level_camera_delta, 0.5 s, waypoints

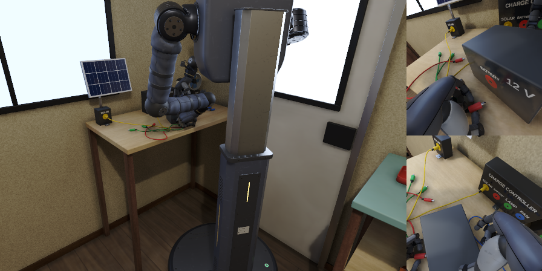R -102 414 1440, 20 87 -45, -86 38 35, 51, tips 15 2 125, 15 91 125, 6 43 74, -10 40 66, -22 39 59. L -73 523 1302, -2 94 35, 100 0 7, 11, tips 17 -29 106, 17 -66 108, 6 -43 74, -10 -40 66, -22 -39 60. Base. Camera 1319, 1 40 92, 100 -3 0

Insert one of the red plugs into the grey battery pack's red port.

R500499500500500500499t500500500i500500500m500500500r500500499l500500501 L500504500500500500494t500496500i500505500m500500500r500500501l501500499 B500500500
